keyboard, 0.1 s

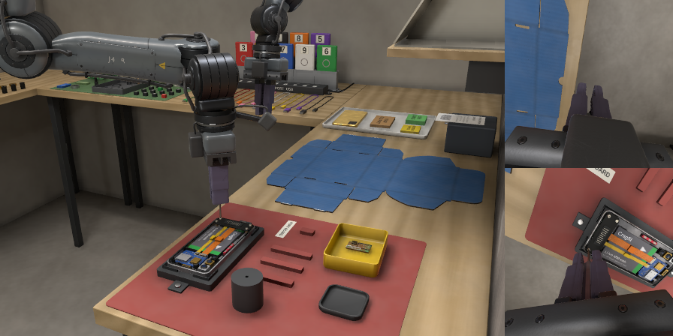R -67 354 762, 0 100 -1, 22 0 -97, 12. L 20 300 1120, -8 99 -15, -90 0 44, 10. Base. Camera 426, -1 37 93, 100 2 0

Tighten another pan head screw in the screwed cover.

R> e8 x12
